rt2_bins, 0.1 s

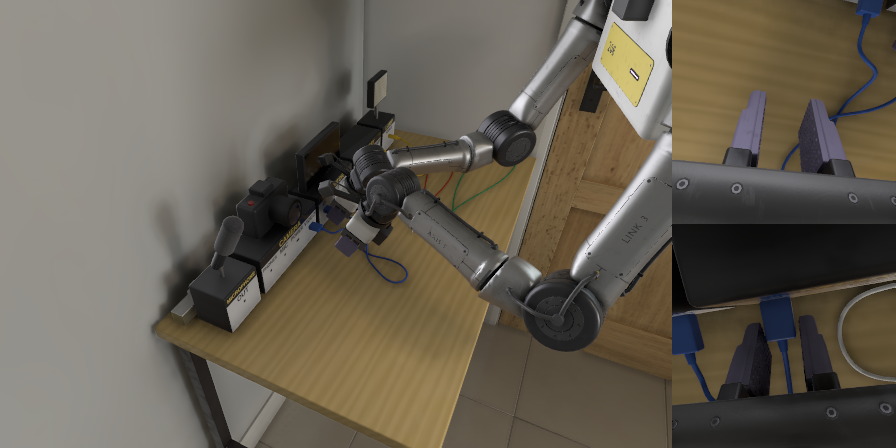R 577 -45 823, 48 -14 -87, -30 -96 0, 27. L 524 120 880, 48 -15 -87, -30 -96 0, 30. Base. Camera 413 824 1493, 15 -77 -62, -98 -17 -2

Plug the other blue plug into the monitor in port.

0 128 128 128 128 128 128 172 128 128 128 128 128 128 172 128 128 128
